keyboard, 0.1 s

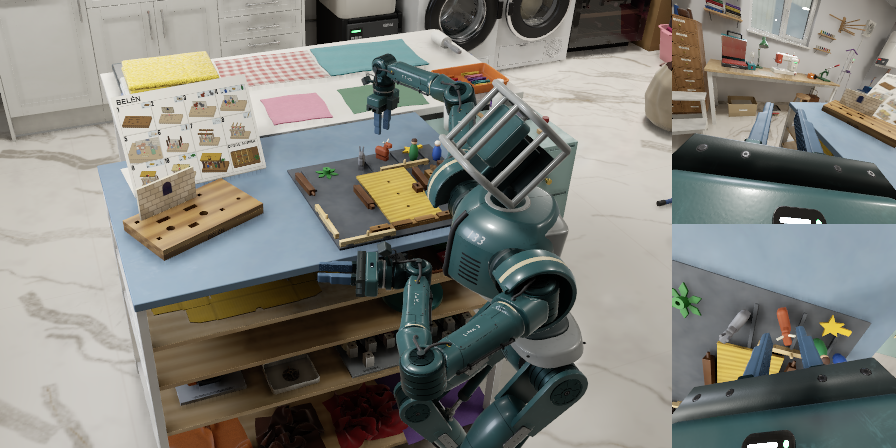R 149 1108 2225, 0 100 0, 63 0 78, 34. L -24 1049 1390, -100 0 5, 5 1 100, 30. Base. Camera 1225, 0 55 83, 100 0 0

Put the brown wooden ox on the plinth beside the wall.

R> f3
